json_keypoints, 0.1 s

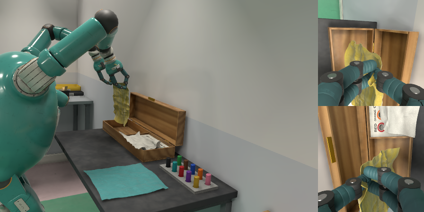R 488 22 302, 49 1 -87, -87 0 -49, 0, tips 0 -9 144, 12 -1 145, -12 0 146. L 488 232 299, 49 0 -87, 87 -1 49, 0, tips 0 5 146, 12 0 146, -12 -2 147. Base. Camera -81 -1373 508, 48 85 -19, 88 -48 6
{"right": {"points": [428.8, 20.3, 406.9, 496.3, 21.6, 307.2, 478.9, 21.7, 297.4], "thumb": [0.0, -8.5, 144.3], "index": [11.5, -1.4, 145.2], "middle": [-11.5, 0.3, 145.8]}, "left": {"points": [428.8, 231.7, 403.9, 496.5, 231.8, 304.3, 479.1, 231.9, 294.4], "thumb": [0.0, 5.0, 145.8], "index": [11.5, -0.4, 146.0], "middle": [-11.5, -2.4, 147.4]}, "base": [0.0, 0.0, 0.000]}

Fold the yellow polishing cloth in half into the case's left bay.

{"right": {"points": [424.9, 20.5, 408.3, 492.8, 21.7, 308.9, 475.4, 21.8, 299.0], "thumb": [0.0, 13.0, 132.0], "index": [11.5, -17.9, 135.6], "middle": [-11.5, -16.9, 136.4]}, "left": {"points": [425.0, 232.2, 404.9, 493.1, 232.3, 305.6, 475.7, 232.4, 295.7], "thumb": [0.0, -21.0, 129.7], "index": [11.5, 18.0, 135.5], "middle": [-11.5, 20.0, 135.0]}, "base": [4.0, -0.2, 0.000]}
